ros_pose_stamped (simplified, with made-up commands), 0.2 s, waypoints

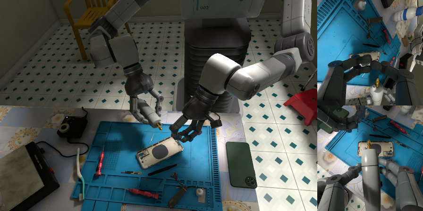R 643 -254 102, 44 33 -84, 60 -80 0, 33, tips 0 -25 145, 12 25 146, -12 25 146. L 728 -155 97, 39 -44 -81, 48 -65 59, 0, tips 0 9 129, 12 -7 131, -12 -4 130. Camera 1077 -134 632, -67 -14 -73, -12 99 -8
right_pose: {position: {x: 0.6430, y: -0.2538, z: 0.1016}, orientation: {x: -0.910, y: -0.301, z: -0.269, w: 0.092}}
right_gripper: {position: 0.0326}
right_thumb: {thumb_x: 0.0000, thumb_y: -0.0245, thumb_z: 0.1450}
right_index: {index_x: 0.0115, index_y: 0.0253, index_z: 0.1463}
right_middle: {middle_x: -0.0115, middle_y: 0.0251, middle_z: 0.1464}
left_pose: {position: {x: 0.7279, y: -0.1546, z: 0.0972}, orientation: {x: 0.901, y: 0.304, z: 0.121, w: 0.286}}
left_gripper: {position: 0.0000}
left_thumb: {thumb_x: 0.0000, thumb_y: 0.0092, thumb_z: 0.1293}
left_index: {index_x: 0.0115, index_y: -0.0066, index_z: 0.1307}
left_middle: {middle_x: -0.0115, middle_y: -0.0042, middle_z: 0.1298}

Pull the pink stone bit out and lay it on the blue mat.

right_pose: {position: {x: 0.6645, y: -0.2877, z: 0.0888}, orientation: {x: -0.910, y: -0.301, z: -0.270, w: 0.091}}
right_gripper: {position: 0.0177}
right_thumb: {thumb_x: 0.0000, thumb_y: 0.0031, thumb_z: 0.1328}
right_index: {index_x: 0.0115, index_y: 0.0023, index_z: 0.1385}
right_middle: {middle_x: -0.0115, middle_y: 0.0023, middle_z: 0.1385}
left_pose: {position: {x: 0.7039, y: -0.1369, z: 0.0836}, orientation: {x: 0.920, y: 0.307, z: 0.092, w: 0.224}}
left_thumb: {thumb_x: 0.0000, thumb_y: -0.0058, thumb_z: 0.1183}
left_index: {index_x: 0.0115, index_y: 0.0084, index_z: 0.1208}
left_middle: {middle_x: -0.0115, middle_y: 0.0059, middle_z: 0.1237}
